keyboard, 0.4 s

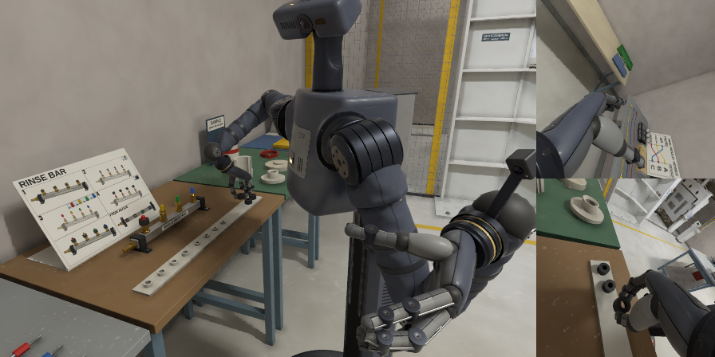R -123 508 1271, 0 100 0, 90 0 43, 24, tips 15 25 124, 24 65 125, 6 64 125, -10 40 61, -21 39 56. L 93 212 303, -100 -5 5, 6 -33 94, 96, tips 15 12 123, 21 -106 124, 4 -106 125, -13 -107 122, -28 -104 102. Base. Camera 575, -1 33 94, 100 3 0

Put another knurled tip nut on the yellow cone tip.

R> a40 r48 s22 q36 x15 ring 0 1 -3 little -1 1 -2
